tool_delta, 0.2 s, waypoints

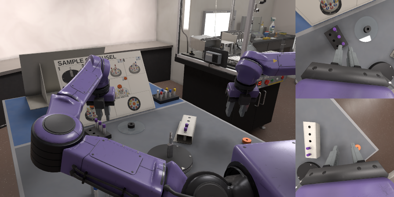R 329 388 803, 1 94 34, 100 0 -3, 39. L -158 405 794, 0 95 33, 100 0 1, 19. Base. Camera 511, 0 39 92, 100 -1 0

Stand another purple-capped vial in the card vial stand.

R500500500 L499493501501500500500 B500500500
